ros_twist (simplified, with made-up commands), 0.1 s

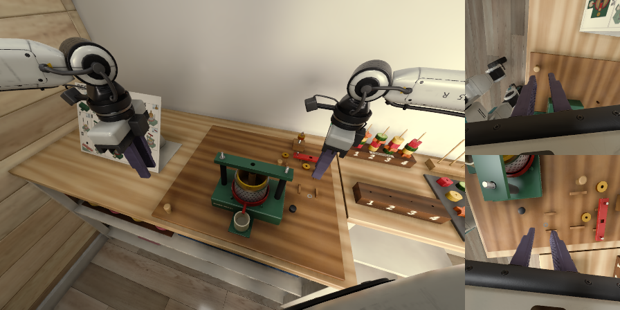R 402 -345 165, 1 0 -100, 70 -71 1, 32. L 489 130 205, 0 0 -100, 96 -29 0, 25. Base. Head -14 45. Camera 149 -20 550, 69 -17 -71, -24 -97 0

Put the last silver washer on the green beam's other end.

right_twist: {linear: {x: -0.010, y: -0.048, z: -0.198}, angular: {x: 0.01, y: 0.02, z: 0.74}}
right_gripper: {position: 0.032}
left_twist: {linear: {x: 0.000, y: 0.000, z: 0.000}, angular: {x: 0.00, y: 0.00, z: 0.00}}
left_gripper: {position: 0.025}
cmd_vel: {linear: {x: 0.000, y: 0.000}, angular: {z: 0.00}}
head: {pan: 0.00, tilt: 0.00}
